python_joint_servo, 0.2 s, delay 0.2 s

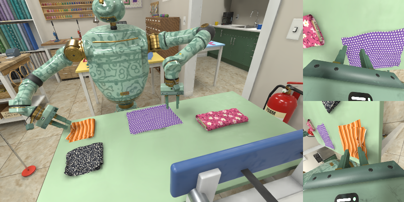R joints -5 62 6 109 135 -95 38, 355 -324 857, 0 71 -70, 1 -70 -71, 26. L joints 119 50 -124 122 108 -78 72, 437 227 910, 9 0 -100, -34 -94 -3, 40. Torso joints 289. Base. Camera 1054 -17 1338, -84 18 -51, 24 97 -5
right.servo_j([-0.096, 1.085, 0.098, 1.906, 2.348, -1.658, 0.655])
right.gripper.move(0.026)
left.servo_j([2.078, 0.864, -2.164, 2.124, 1.881, -1.357, 1.258])
left.gripper.move(0.040)
torso.move(0.289)
base.move(0.000, 0.000, 0.000)

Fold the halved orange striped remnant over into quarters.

right.servo_j([-0.028, 1.254, 0.050, 2.072, 2.229, -1.611, 0.880])
left.servo_j([2.078, 0.864, -2.164, 2.124, 1.882, -1.357, 1.257])
